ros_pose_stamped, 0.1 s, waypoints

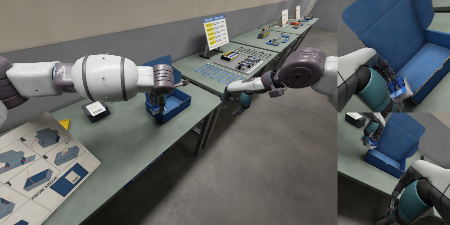R 604 -268 211, -1 0 -100, 80 60 -1, 16, tips 21 33 153, 23 83 155, 9 55 93. L 703 53 139, 0 -1 -100, -90 -45 0, 45, tips 22 -25 153, 29 -91 155, 6 -92 154. Base. Camera 202 0 586, 72 0 -70, 0 -100 0
right_pose: {position: {x: 0.6037, y: -0.2678, z: 0.2105}, orientation: {x: -0.445, y: -0.895, z: 0.004, w: 0.003}}
right_gripper: {position: 0.0157}
right_thumb: {thumb_x: 0.0214, thumb_y: 0.0328, thumb_z: 0.1535}
right_index: {index_x: 0.0230, index_y: 0.0831, index_z: 0.1549}
right_middle: {middle_x: 0.0087, middle_y: 0.0546, middle_z: 0.0931}
left_pose: {position: {x: 0.7029, y: 0.0531, z: 0.1388}, orientation: {x: 0.850, y: -0.527, z: 0.001, w: 0.002}}
left_gripper: {position: 0.0455}
left_thumb: {thumb_x: 0.0216, thumb_y: -0.0253, thumb_z: 0.1530}
left_index: {index_x: 0.0294, index_y: -0.0908, index_z: 0.1548}
left_middle: {middle_x: 0.0056, middle_y: -0.0916, middle_z: 0.1542}
base: {forward: 0.0000, left: 0.0000, turn_left: 0.000}

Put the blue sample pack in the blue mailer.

right_pose: {position: {x: 0.6041, y: -0.2683, z: 0.2098}, orientation: {x: -0.444, y: -0.896, z: 0.003, w: 0.004}}
right_gripper: {position: 0.0152}
right_thumb: {thumb_x: 0.0215, thumb_y: 0.0329, thumb_z: 0.1535}
right_index: {index_x: 0.0228, index_y: 0.0829, index_z: 0.1552}
right_middle: {middle_x: 0.0087, middle_y: 0.0542, middle_z: 0.0934}
left_pose: {position: {x: 0.7428, y: 0.0130, z: 0.1388}, orientation: {x: 0.882, y: -0.472, z: 0.003, w: -0.001}}
left_gripper: {position: 0.0300}
left_thumb: {thumb_x: 0.0225, thumb_y: -0.0368, thumb_z: 0.1511}
left_index: {index_x: 0.0300, index_y: -0.0822, index_z: 0.1531}
left_middle: {middle_x: 0.0057, middle_y: -0.0884, middle_z: 0.1532}
base: {forward: -0.0005, left: -0.0004, turn_left: 0.000}
